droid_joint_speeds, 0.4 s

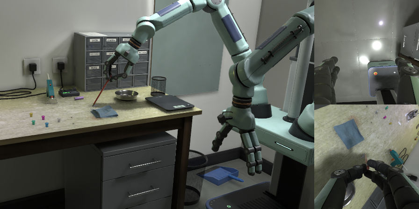R joints 5 18 -14 96 -42 35 32, 676 -505 143, 49 -23 -84, 63 -58 52, 0, tips 0 -8 176, 15 10 177, -15 3 175. L joints -20 30 -21 102 -28 59 83, 580 235 34, 0 0 -100, 0 -100 0, 152, tips 0 92 177, 15 -91 178, -15 -91 178. Torso joints 318. Camera 1405 999 532, -53 -80 -29, -84 54 6

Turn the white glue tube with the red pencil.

[-0.03, -0.05, -0.03, 0.08, -0.04, -0.02, 0.06, 1.00, 0.000, 0.000, 0.000, 0.000, 0.000, 0.000, 0.000, 0.000, 0.000, 0.00, 0.00, 0.00, 0.00, 0.00, 0.00, 0.00, 0.00, 0.000, 0.000, 0.000, 0.000, 0.000, 0.000, 0.000, 0.000, 0.000, 0.000]
